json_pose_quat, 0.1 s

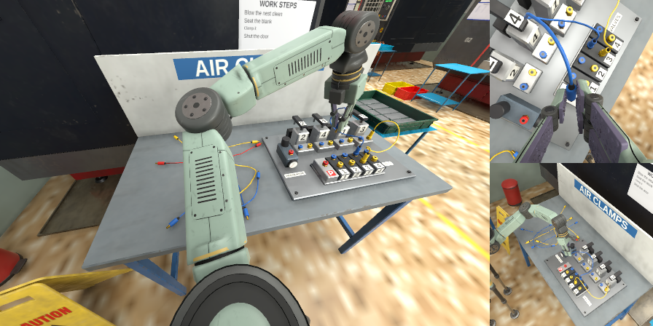R 687 -342 221, 9 -32 -94, -78 -61 13, 13. Base. Head -4 44. Camera 238 -6 493, 72 -5 -69, -7 -100 0
{"arm": {"position": [0.687, -0.342, 0.221], "rotation": [0.126, 0.891, -0.423, 0.110], "gripper": 0.013}, "base": [0.000, 0.000, 0.000], "head": [-0.069, 0.766]}

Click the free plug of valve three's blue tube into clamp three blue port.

{"arm": {"position": [0.719, -0.401, 0.220], "rotation": [0.153, 0.871, -0.415, 0.214], "gripper": 0.000}}
